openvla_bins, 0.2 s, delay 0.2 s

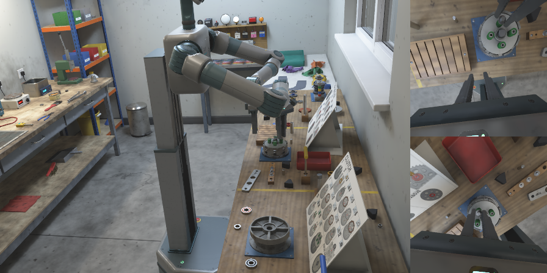R 392 -7 2031, 9 91 40, -86 28 -44, 19. L 269 -35 2136, 9 92 39, -20 40 -89, 29. Base. Camera 953, -10 -91 -40

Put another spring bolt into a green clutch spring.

121 119 111 123 77 105 37 128 128 128 128 128 128 59 128 128 128
